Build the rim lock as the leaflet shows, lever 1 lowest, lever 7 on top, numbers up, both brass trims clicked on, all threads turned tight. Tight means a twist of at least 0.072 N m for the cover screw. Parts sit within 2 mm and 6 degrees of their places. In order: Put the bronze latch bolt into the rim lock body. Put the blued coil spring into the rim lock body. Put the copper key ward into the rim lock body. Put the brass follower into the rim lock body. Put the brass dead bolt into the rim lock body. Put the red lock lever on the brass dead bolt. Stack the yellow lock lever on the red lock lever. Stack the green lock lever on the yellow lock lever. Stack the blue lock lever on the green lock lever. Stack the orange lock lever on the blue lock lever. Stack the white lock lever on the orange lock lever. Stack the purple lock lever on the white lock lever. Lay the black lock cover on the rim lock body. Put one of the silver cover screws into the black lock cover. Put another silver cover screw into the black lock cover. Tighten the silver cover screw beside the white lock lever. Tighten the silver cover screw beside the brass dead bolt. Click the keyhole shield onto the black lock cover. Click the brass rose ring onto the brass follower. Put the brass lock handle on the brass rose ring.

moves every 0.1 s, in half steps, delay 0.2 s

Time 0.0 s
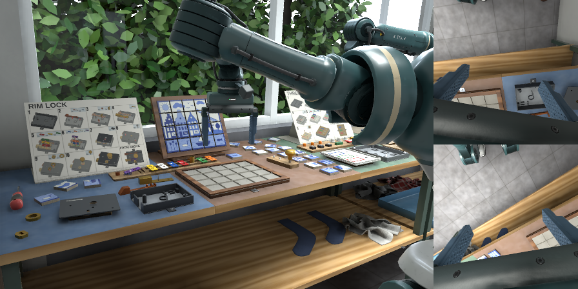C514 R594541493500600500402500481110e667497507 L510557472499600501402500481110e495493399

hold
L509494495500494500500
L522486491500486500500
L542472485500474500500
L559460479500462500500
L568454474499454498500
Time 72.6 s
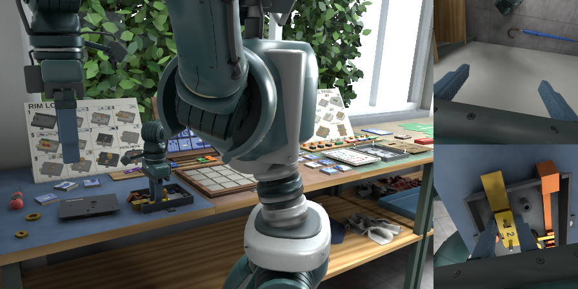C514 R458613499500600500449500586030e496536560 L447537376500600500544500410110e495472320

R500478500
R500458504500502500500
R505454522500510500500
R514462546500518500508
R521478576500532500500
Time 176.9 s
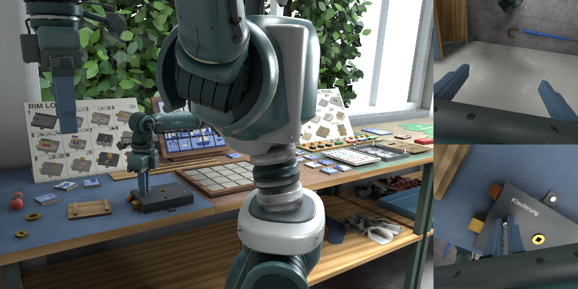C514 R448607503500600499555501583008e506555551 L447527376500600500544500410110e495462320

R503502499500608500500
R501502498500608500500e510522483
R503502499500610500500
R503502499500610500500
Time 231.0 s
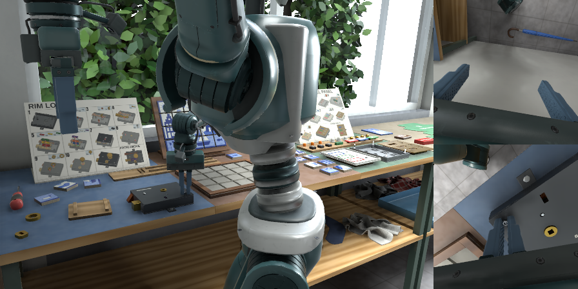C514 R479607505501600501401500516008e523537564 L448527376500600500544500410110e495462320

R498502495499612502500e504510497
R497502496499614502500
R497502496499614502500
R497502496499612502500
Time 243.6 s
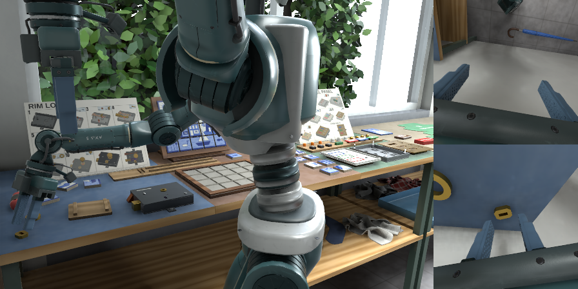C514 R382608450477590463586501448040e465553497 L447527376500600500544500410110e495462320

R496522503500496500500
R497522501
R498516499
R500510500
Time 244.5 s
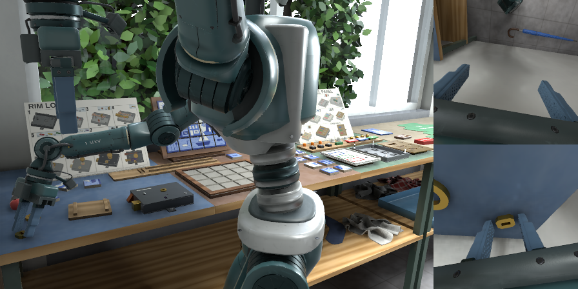C514 R382613450478590462587501450040e464553495 L447527376500600500544500410110e495462320

hold
hold
hold
hold
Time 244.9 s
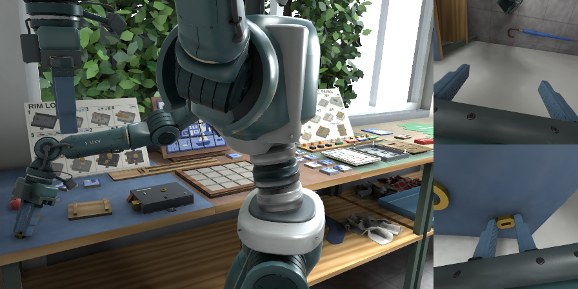C514 R382613450478590462587501450027e464553495 L447527376500600500544500410110e495462320

hold
R500482500
R500464500500498500500
R506454505500492500500
R514454509500486500500
R527462513500476500500
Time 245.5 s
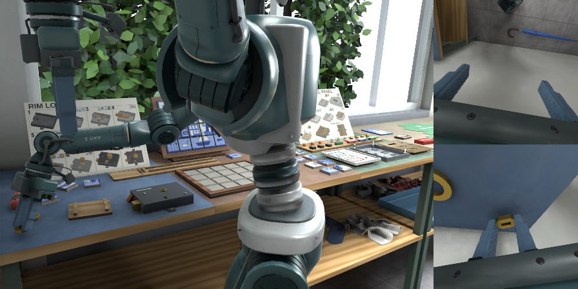C514 R382607450478590462588501452027e464553498 L447527376500600500544500410110e495462320

R542472520498464499500
R556486527498452499500
R561494529500446500500
R565500531501442498500
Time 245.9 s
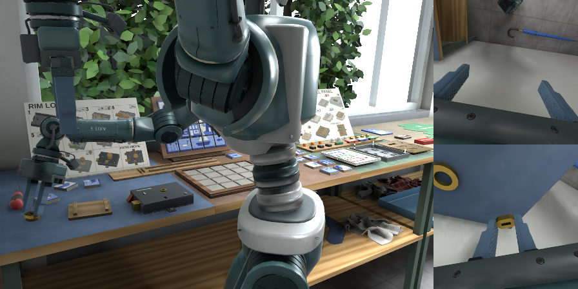C514 R391600454489590457597501476027e467554506 L447527376500600500544500410110e495462320

R564500533501442498500
R565500535498442499500
R565500535498442499500
R565500535500444500500
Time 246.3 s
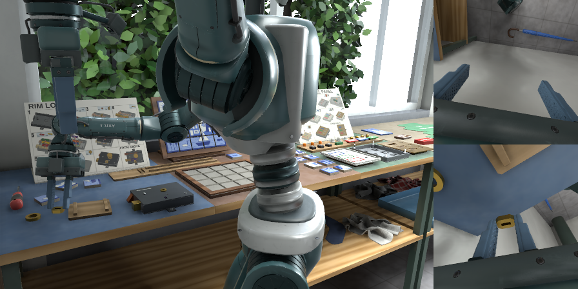C514 R407600462510590457597501525027e470555514 L447527376500600500544500410110e495462320

R563500534501444498500
R565502535501442498500e513504524
R563500536500442500500e514502527
R564500537500442500500e510486540
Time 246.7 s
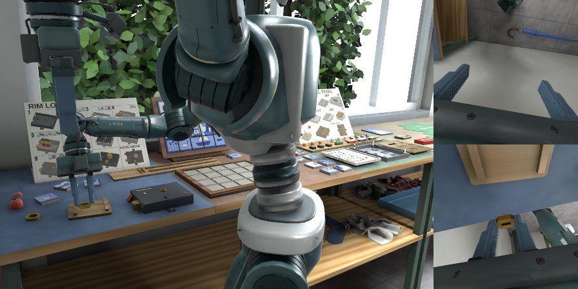C514 R421601469527590466577501563027e473556521 L447527376500600500544500410110e495462320

R562498538500442500500e503466550
R561498540501442498500e500458551
R561500540501442498500e500458547
R559500539498444499500e505466540
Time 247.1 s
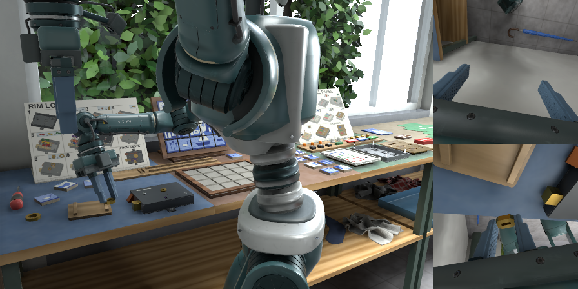C514 R434600477538590479547501588027e475550531 L447527376500600500544500410110e495462320

R559500539498444499500e506462538
R559500539500444500500e506466534
R557498538500442500500e505464531
R557498538501444498500e509472528
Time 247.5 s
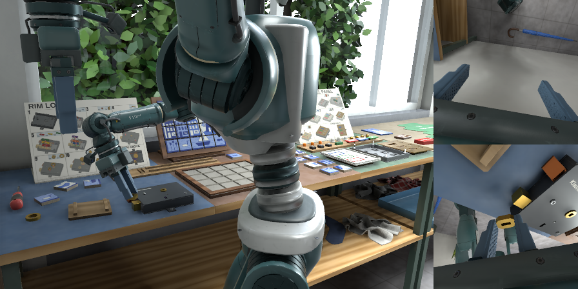C514 R447601485544590496506501600027e476542539 L447527376500600500544500410110e495462320

R556500540501444498500e514480527
R555500539500444500500e511472527
R548500534500450500500e509470524
R535508525501464498500
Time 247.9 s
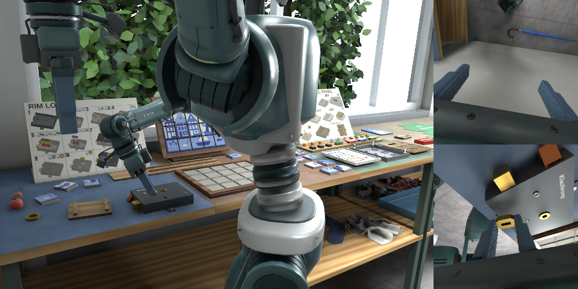C514 R459601493541590515464501593027e479536546 L447527376500600500544500410110e495462320

R520516514501478498500
R510514507500490500500
hold
hold
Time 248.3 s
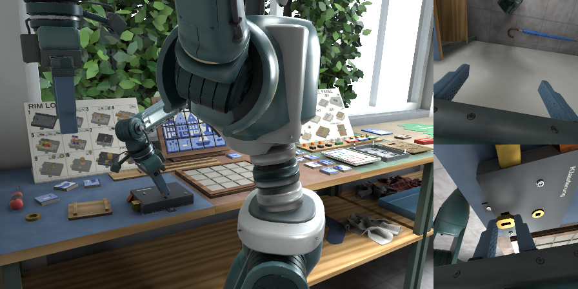C514 R465603497538590523446501584027e481535548 L447527376500600500544500410110e495462320

hold
R500504500
R500510500
R500512500
R500512500
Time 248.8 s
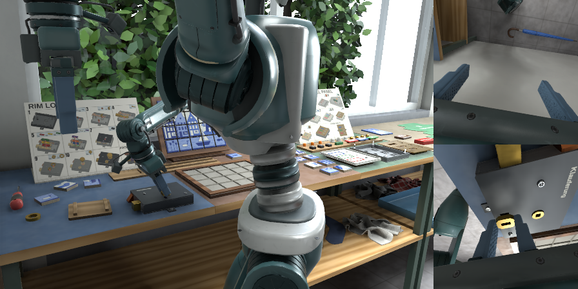C514 R465604497538590523446501584027e481536548 L447527376500600500544500410110e495462320

hold
R500502500
hold
hold
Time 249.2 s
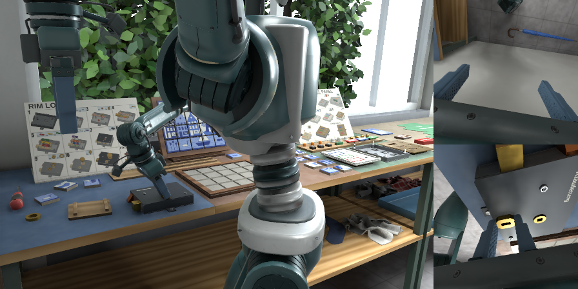C514 R465605497538590523446501584027e481536547 L447527376500600500544500410110e495462320

R500502500500502500510
R500502500500502500505
hold
hold
hold
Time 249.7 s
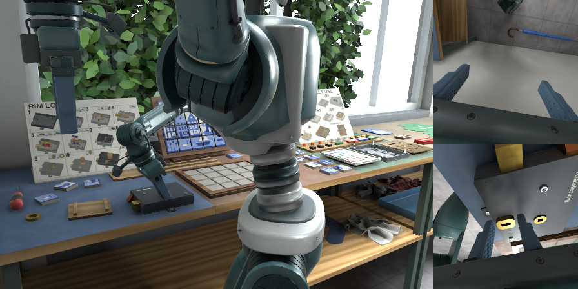C514 R465606497538590522447501585032e481536547 L447527376500600500544500410110e495462320

hold
R500490500
R500482500
R500486500497500505500
R500494500493500510500
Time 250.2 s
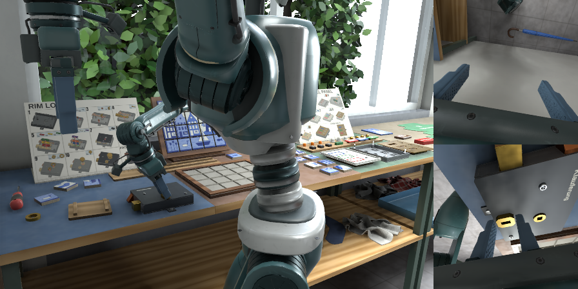C514 R465603497537590522447501585032e481536548 L447527376500600500544500410110e495462320

R500498500490500517500
R500502500485498522500
R502504501484500525500
R502502501483500527500
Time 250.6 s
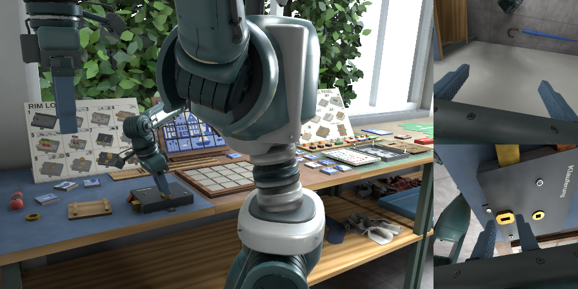C514 R465603497527595516447501585032e486534552 L447527376500600500544500410110e495462320

R500502500483500527500
R499502502484500525500
R500500500489500519500
R500498500491500514500
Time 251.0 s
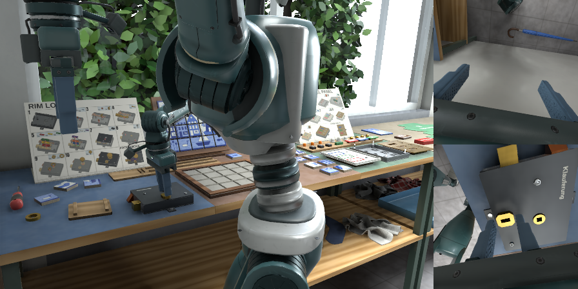C514 R465604497505600503447500585032e497533559 L447527376500600500544500410110e495462320

hold
hold
hold
R500502500500500500481
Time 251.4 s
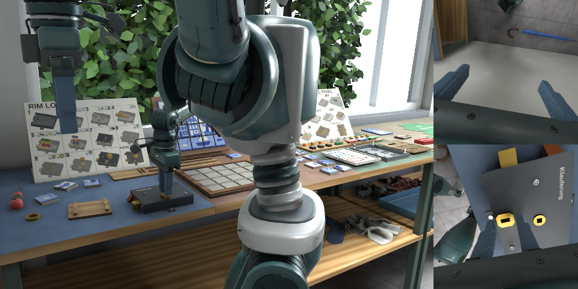C514 R465603497501600500447500585032e501532561 L447527376500600500544500410110e495462320

hold
hold
hold
hold
hold
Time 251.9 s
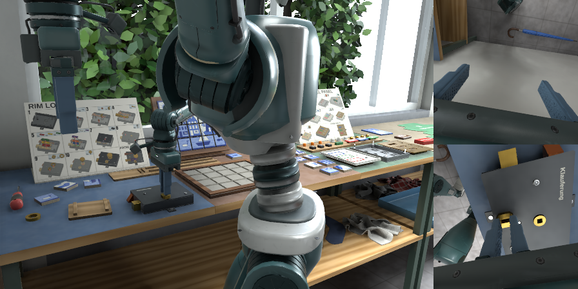C514 R465603497500600500447500585013e501532561 L447527376500600500544500410110e495462320

R500502500
R500510500
R500512500
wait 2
R500510500
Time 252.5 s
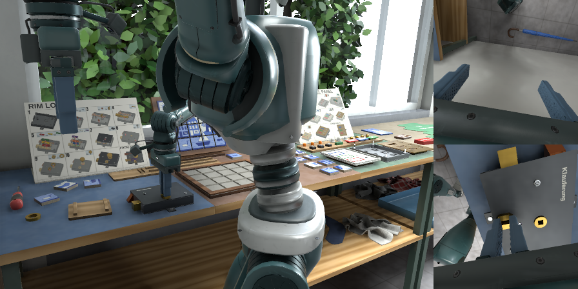C514 R465605497500600500447500585013e501533561 L448527376500600500544500410110e495462320

R500520500
R500528500
R502534501
R502534501
hold
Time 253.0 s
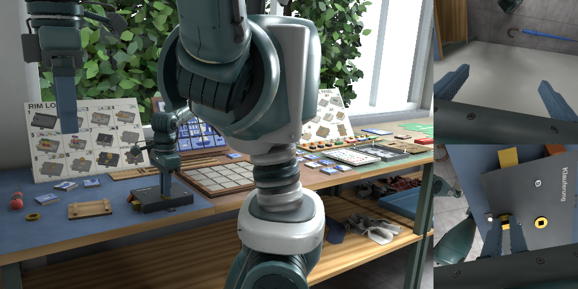C514 R465605497500600500447500585013e501533561 L448527376500600500544500410110e495462320

R502526501
R500518500
R500510500
R500504500
R500502500
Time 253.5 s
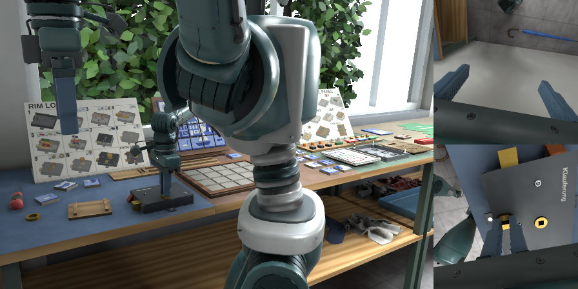C514 R465605497501600500447501585013e501533561 L448527376500600500544500410110e495462320

hold
hold
R500482500
R494464499500500500537
R461468488497504505500e477486493
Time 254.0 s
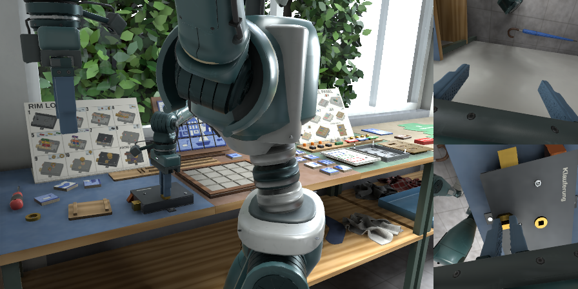C514 R465605497501600500447501585013e501532561 L447527376500600500544500410110e495462320

R426484478496510509500e459496483
R396494471492514512500e447506471
R385498468490514515500
R383498467492514516500
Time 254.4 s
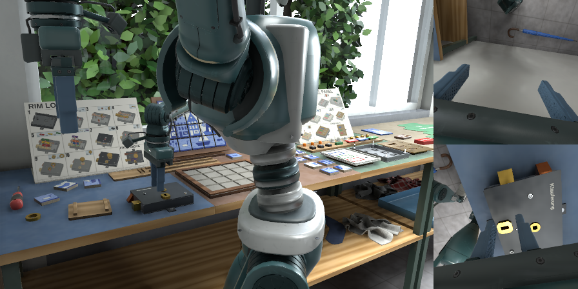C514 R451599493495600497452500588045e494531558 L447527376500600500544500410110e495462320

R381498466492516516500
R379500465492516516500
R381500466493514519500
R380498468493514519500
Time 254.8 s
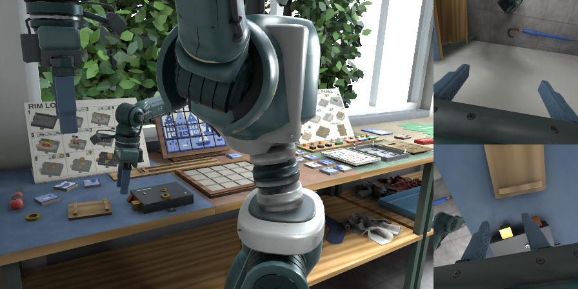C514 R428599487484598493461501592050e481535549 L447527376500600500544500410110e495462320

R380498468494516517500
R379500467496516518500
R382500469496516518500
R389502472496514518500
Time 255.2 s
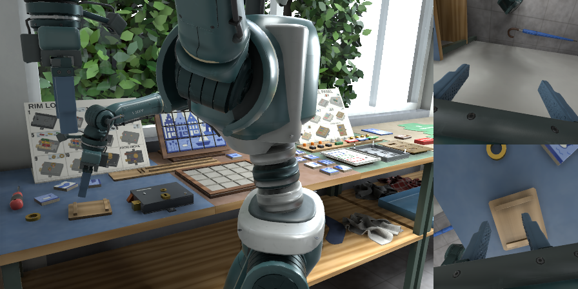C514 R402599480471595491472501596050e470537535 L447527376500600500544500410110e495462320

R399508474497512516500
R429522482498508513500
R457534488500506509500
R479540497
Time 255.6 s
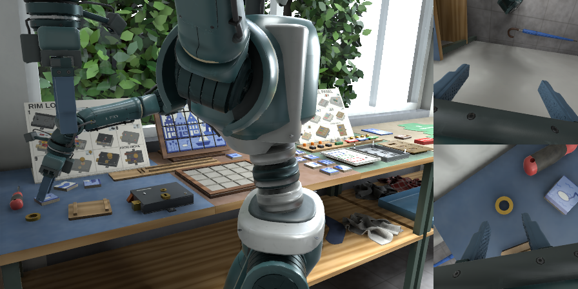C514 R379600475460591492481500598050e462538520 L447527376500600500544500410110e495462320

R492536498
R498522499499500502500
R500508500
hold
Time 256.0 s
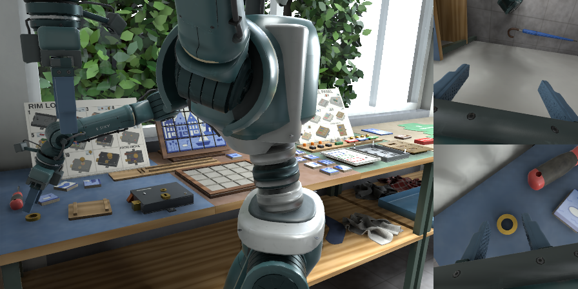C514 R375608474457590493483500599050e462541515 L447527376500600500544500410110e495462320

hold
R502512501500502500500
R502524501
R500526500
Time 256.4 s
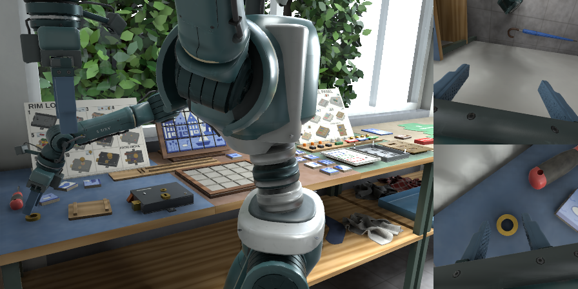C514 R375608474457590493483500599050e462542515 L447527376500600500544500410110e495462320

R500520500
R500512500
hold
hold
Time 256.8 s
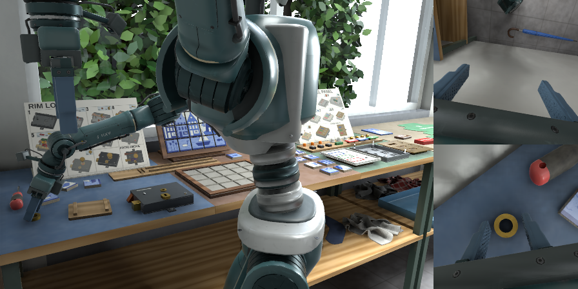C514 R375613474457590493484500599050e462544513 L447527376500600500544500410110e495462320

R501500498500500500460
R500500500500500500460
R500500500500500500460
R500500500500500500463
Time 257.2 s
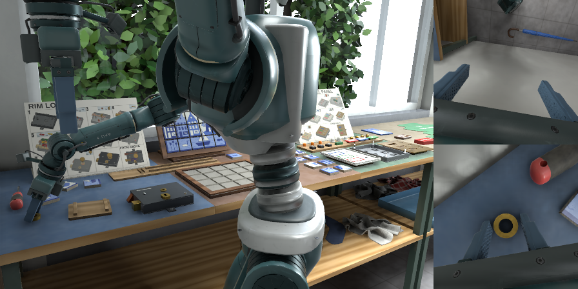C514 R375613474457590493484500599037e462544513 L447527376500600500544500410110e495462320

hold
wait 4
R500482500
R500466500
R504456502
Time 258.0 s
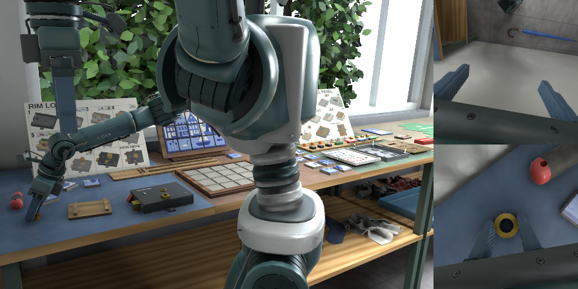C514 R375613474457590493484500599036e462543514 L447527376500600500544500410110e495462320

R509456504500498500500
R522460510500496500500
R534464516500492500500e514480555
R560476528500486500500
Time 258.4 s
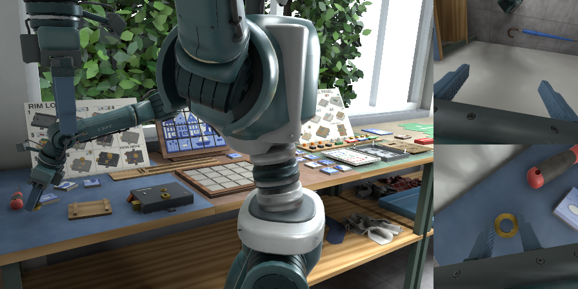C514 R378603475457590493483500598036e463540521 L447527376500600500544500410110e495462320

R586488538501480498500
R598496544499478497500
R604500547498476499500
R607504546500474500500
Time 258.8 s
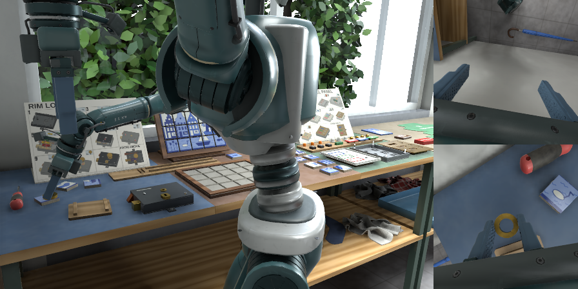C514 R392599481458590488472499596036e473537539 L447527376500600500544500410110e495462320

R608502547501474498500
R607502546501476498500
R607504546501476498500
R606504548498476499500
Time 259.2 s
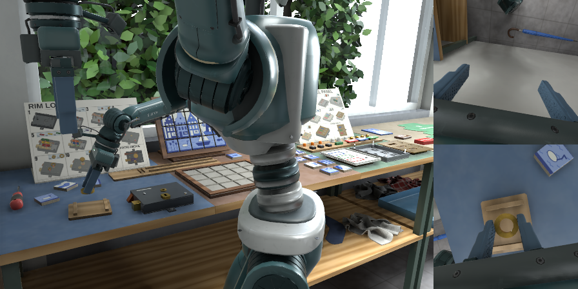C514 R415599491461590481455500589036e491535555 L447527376500600500544500410110e495462320

R606502548498476499500e596462550
R606500548501474498500
R602502546501476498500
R598502542500478500500
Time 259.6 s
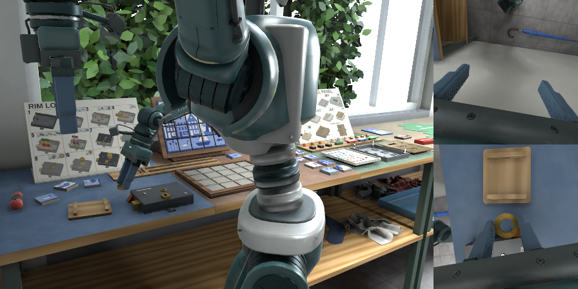C514 R438599501465590474440500580036e513527566 L447527376500600500544500410110e495462320

R587504537500480500500
R559512526501486498500
R529520514499492497500
R511516505
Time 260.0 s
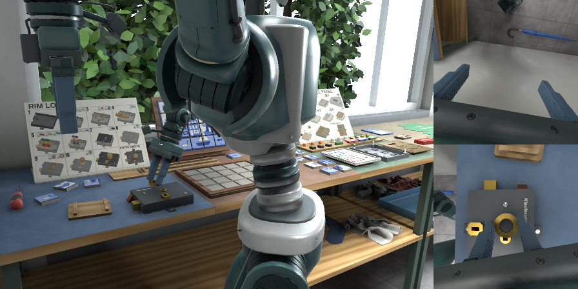C514 R458600509469590469428499569036e530520569 L448527376500600500544500410110e495462320

R503506504500500500500
hold
hold
R499506497
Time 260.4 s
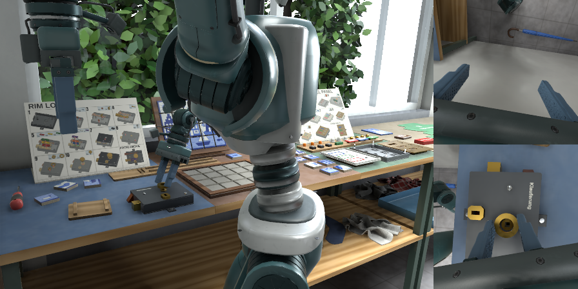C514 R461602510471590468426500568036e531520569 L447527376500600500544500410110e495462320

R499512497500502500500
R498514499
R500512500
R500508500
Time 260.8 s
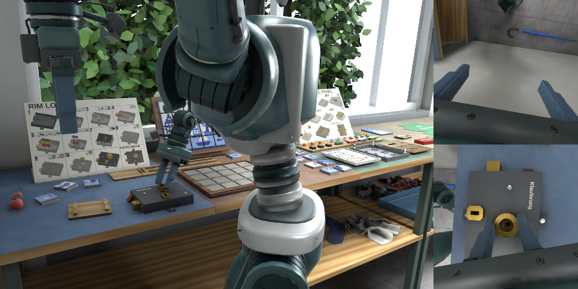C514 R461604510470590468427500568036e530521569 L447527376500600500544500410110e495462320

hold
hold
hold
hold
R500502500500500500510
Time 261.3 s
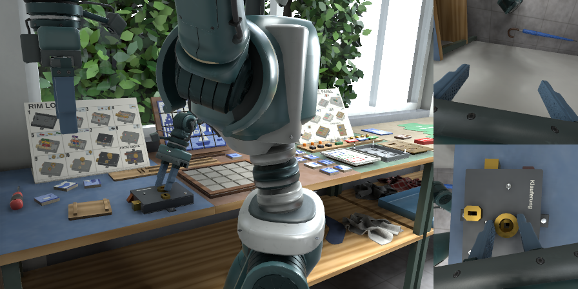C514 R460605510470590468427500568036e530522569 L447527376500600500544500410110e495462320

R500502500500500500506
hold
hold
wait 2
R500490500
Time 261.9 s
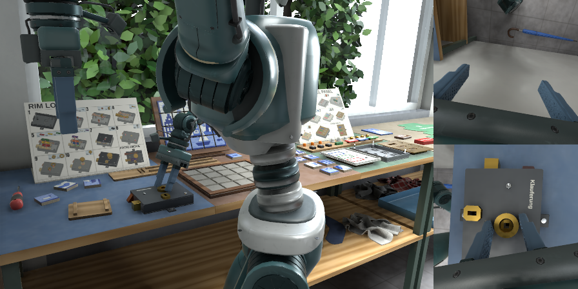C514 R460605510470590468427500569042e530522569 L447527376500600500544500410110e495462320

R500482500
R500486500504500495500
R500494500511500492500
R500500500516500485500
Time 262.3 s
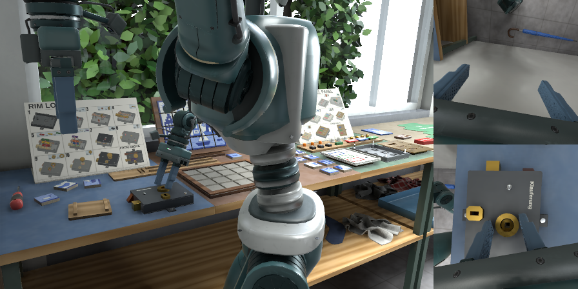C514 R461603510471591469427500568042e530521569 L448527376500600500544500410110e495462320

R501502503520500481500
R501502503523500480500
R501502503523500480500
R501500503523500480500e442510488
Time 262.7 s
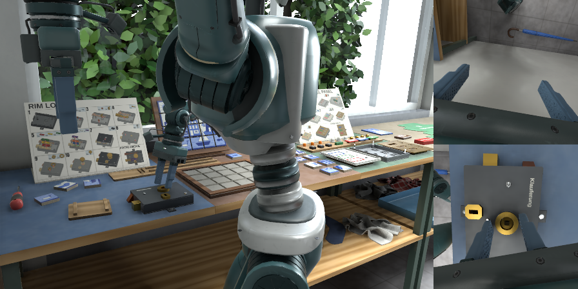C514 R461603510484597482427500568042e522524568 L447527376500600500544500410110e495462320

R501500503523500480500
R502500501517500484500
R502500501511502490500
hold
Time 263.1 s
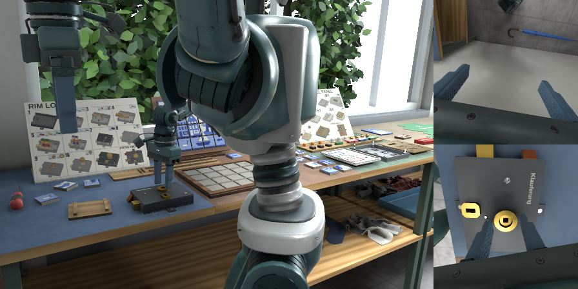C514 R461603511498600497427500568042e510526566 L447527376500600500544500410110e495462320

R500500500501500498500
hold
R500500500500500500479
hold
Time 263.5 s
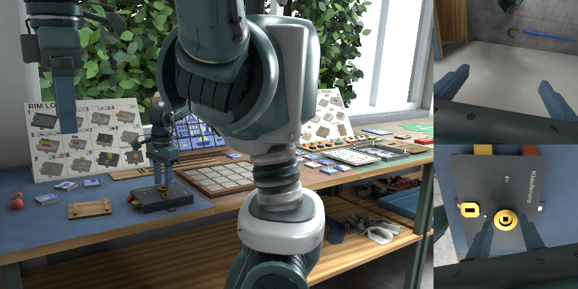C514 R461603511501600500427500569042e509527565 L447527376500600500544500410110e495462320

hold
hold
hold
hold
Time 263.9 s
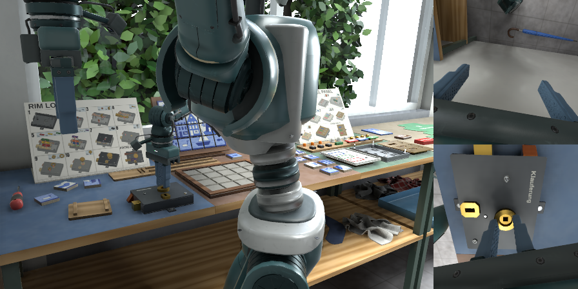C514 R461603511500600500427500569021e509527565 L447527376500600500544500410110e495462320

R500504500
R500510500
R500510500
R500506500
hold
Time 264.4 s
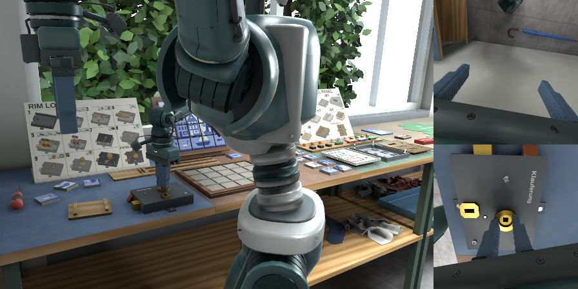C514 R461605511500600500427500569021e509527565 L447527376500600500544500410110e495462320

hold
R500510500
R500518500
R500526500
R500534500
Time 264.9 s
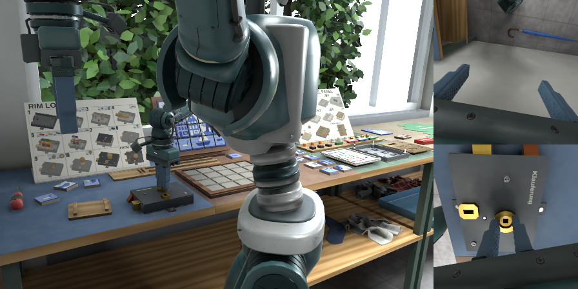C514 R461605511500600500427500569021e509528565 L448527376500600500544500410110e495462320

hold
hold
R500526500
R500518500
R500510500
